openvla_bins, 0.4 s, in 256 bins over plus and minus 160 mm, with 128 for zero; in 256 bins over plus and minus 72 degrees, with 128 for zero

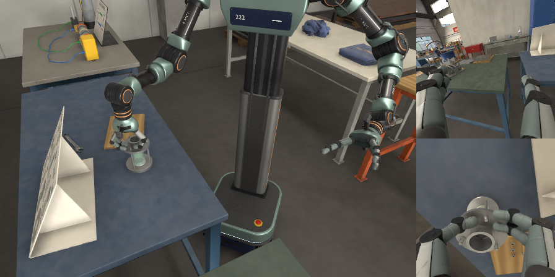R -295 39 1101, 0 80 60, -100 0 0, 22, tips 0 -20 129, 12 19 130, -12 19 130. L 420 53 865, -71 48 -52, -67 -19 72, 126, tips 0 75 145, 12 -74 147, -12 -74 147. Base. Camera 808, 0 -80 -60

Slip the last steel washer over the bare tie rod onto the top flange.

106 91 144 128 150 142 45 128 128 128 128 128 128 128 128 128 128 128 128 128 128 128 255 128 128 128 128 128 128 128 128 128 128 128 128
